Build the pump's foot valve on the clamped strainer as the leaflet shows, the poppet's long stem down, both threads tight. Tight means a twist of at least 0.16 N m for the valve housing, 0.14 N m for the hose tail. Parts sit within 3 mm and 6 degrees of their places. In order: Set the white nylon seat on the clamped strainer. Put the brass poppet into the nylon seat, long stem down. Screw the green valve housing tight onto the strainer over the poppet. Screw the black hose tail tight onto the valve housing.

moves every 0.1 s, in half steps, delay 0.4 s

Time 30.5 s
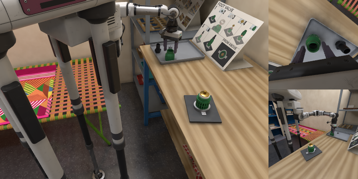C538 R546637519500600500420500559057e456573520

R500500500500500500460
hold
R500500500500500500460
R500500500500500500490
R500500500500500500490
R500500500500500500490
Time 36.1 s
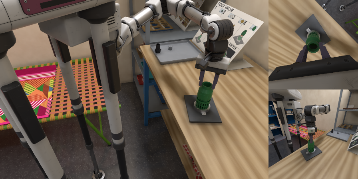C538 R567619408500600500412500548040e530558490

R501504502502562499500
R503504501500588500500e507524500
R503504501500604500500
R503502501501610497500e505524501
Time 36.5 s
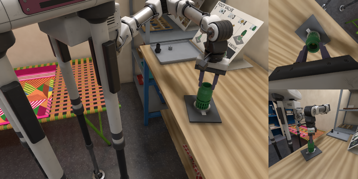C538 R567619408500600500413500548040e530557490

R503502501501612497500
R503502501499614498500e504524502
R503500501499614498500
R503500501499612498500
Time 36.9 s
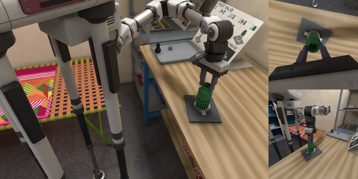C538 R567620408500600500455500589040e531562491

R503500501499612498500e504524500
R503500501499612498500
R503500501499612498500e500518504
R503500501499614498500
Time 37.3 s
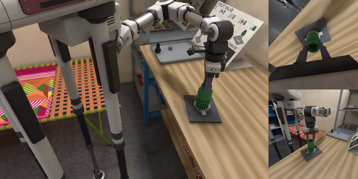C538 R567620408499600500536500593040e532567491

R503500501499614498500e501516502
R503500501499612498500
R503500501499612498500e501520502
R503500501498612497500
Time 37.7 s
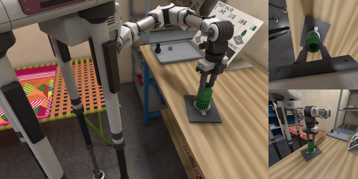C538 R567620408499600501593500537040e533572490

R503500501498612497500e500514500
R503500501499612498500e496488505
R503500501499612498500e494478506
R503500501498612497500e494490506
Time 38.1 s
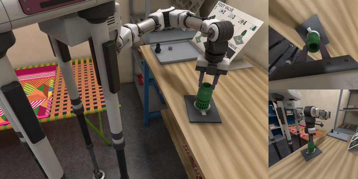C538 R567620408499600501589501455040e534575490

R503500501496610498500
R503500501497594499500
R503500501497574499512e500512500
R503500501497544499500
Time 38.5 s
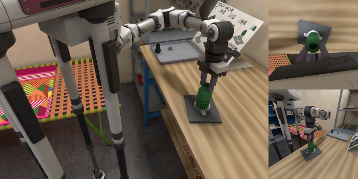C538 R567620408499600501527501404040e534575490

R503500501497518499500
hold
hold
R500498500500500500500
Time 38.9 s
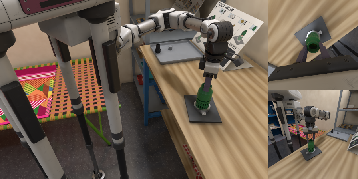C538 R567620408500600501459501409040e534577490

hold
R500500500
hold
hold
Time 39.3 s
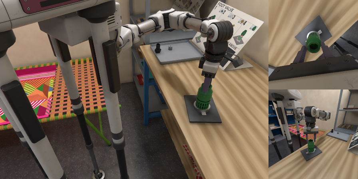C538 R567620408500600500452500412052e534577490

R500500500500470500500
R500500500500438500500
R498500501500412500500e497484502
R498500501501396502500
R500500500499390503500e497482502
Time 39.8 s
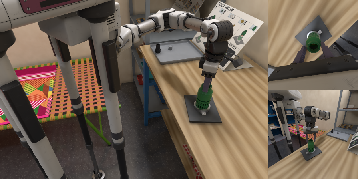C538 R567620408500600500454500411052e534577490

R501500497498390501500
R500500500500388500500e497480499
R500502500501388502500
R500500500501388502500e497478499
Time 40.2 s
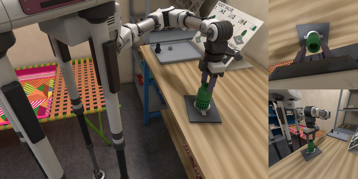C538 R567620408500600501520501402052e534575491

R500500500500388500500
R498500501500388500500e494476501
R498500501501390502500
R500500500501390502500e496476500
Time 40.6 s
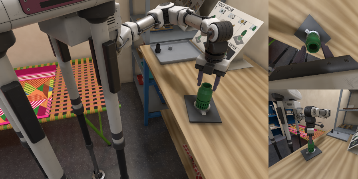C538 R567620408500600500586500449052e533571491

R501500497498388501500
R500500500500388500500e495474499
R500500500500388500500
R500500500500388500500e493470497
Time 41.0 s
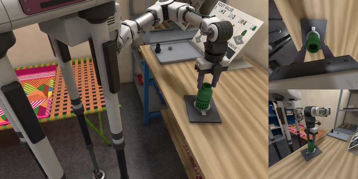C538 R567620408500600501596500530052e532566491

R500500500499388503500
R498500501499390503500e492470495
R500500500500390500500
R500500500500388500500
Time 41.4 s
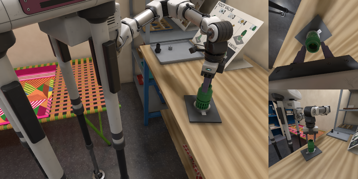C538 R567620408500600500542499591052e531561490

R500502500500390500500e500498500
R500500500500404500500
R500500500498424501500
R500500500500456500500
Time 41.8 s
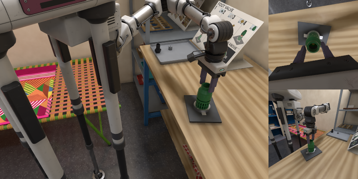C538 R567620408500600500461500592052e529554489

hold
hold
R500500500498502501460
R500500500498500501460
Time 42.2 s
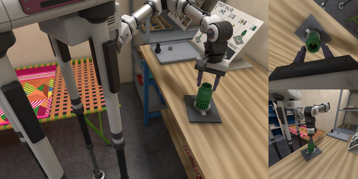C538 R567620408500600500413500550052e529553489

R500500500500500500460
hold
hold
R500500500500500500460
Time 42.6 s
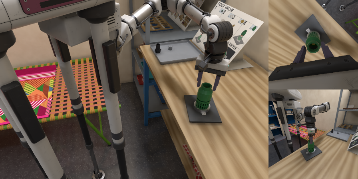C538 R567620408500600500412500548052e529552489

R500500500500504500500
R500500500500530500500
R500500500500560500500
R500500500500586500500e507524503
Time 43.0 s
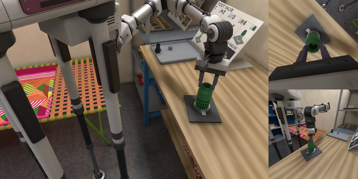C538 R567620408500600500412500548040e529552489

R500500500500602500500
R500500500499610498500e505526504
R500500500499612498500
R500500500499612498500
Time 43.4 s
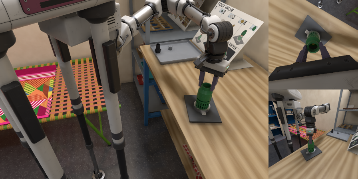C538 R567620408500600500431500572040e530555490

R500500500499610498500e505526501
R500500500499610498500
R500500500499612498500e502522503
R500500500499612498500
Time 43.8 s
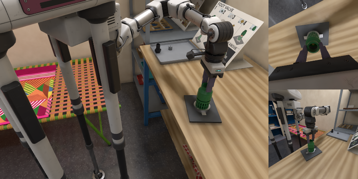C538 R567620408499600501506499600040e531561490

R501500502499612498500e500518504
R501500502499612498500
R501500502499612498500
R501500502499612498500e501518502
